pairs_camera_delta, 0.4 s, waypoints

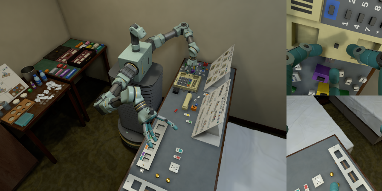R 78 192 851, 54 83 -17, -82 56 13, 142, tips 0 -82 147, 71 41 147, -71 41 147. L 443 -219 1728, 6 69 72, -94 28 -20, 43, tips 0 30 146, 26 -15 146, -26 -15 146. Base. Camera 1182, -6 -70 -71

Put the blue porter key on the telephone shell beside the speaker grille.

R: position x=+0 y=-1 z=+0 thumb thumb_x=+0 thumb_y=+0 thumb_z=+0 middle middle_x=+0 middle_y=+0 middle_z=+0 | L: position x=-1 y=+50 z=-68 rotation rx=+0.4 ry=+4.8 rz=+5.0 grip=-13 thumb thumb_x=+0 thumb_y=-9 thumb_z=+0 index index_x=-6 index_y=+3 index_z=+0 middle middle_x=+6 middle_y=+3 middle_z=+0 | base forward=+0 left=+0 turn_left=+0.0
